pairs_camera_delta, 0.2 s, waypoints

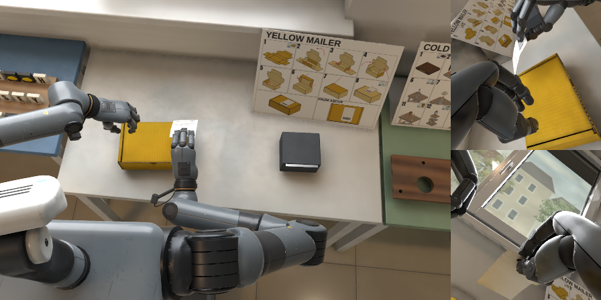R -128 -40 1219, -2 -69 73, 1 -73 -69, 0, tips 17 41 123, 24 53 124, 6 54 124, -13 51 120. L -298 -62 1239, -1 37 93, -98 20 -9, 20, tips 16 -29 124, 25 -65 124, 6 -65 124, -14 -66 121. Base. Camera 1298, 1 -37 -93

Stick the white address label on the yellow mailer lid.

R: position x=-39 y=-5 z=+5 rotation rx=-0.5 ry=-0.2 rz=-0.5 grip=+1 thumb thumb_x=+2 thumb_y=+9 thumb_z=-3 index index_x=-1 index_y=-6 index_z=-2 middle middle_x=+0 middle_y=-4 middle_z=-2 ring ring_x=+0 ring_y=-1 ring_z=+0 | L: position x=+0 y=+0 z=+0 grip=+1 thumb thumb_x=+0 thumb_y=+0 thumb_z=+0 index index_x=+0 index_y=+0 index_z=+0 middle middle_x=+0 middle_y=+0 middle_z=+0 ring ring_x=+0 ring_y=+0 ring_z=+0 | base forward=+0 left=+0 turn_left=+0.0
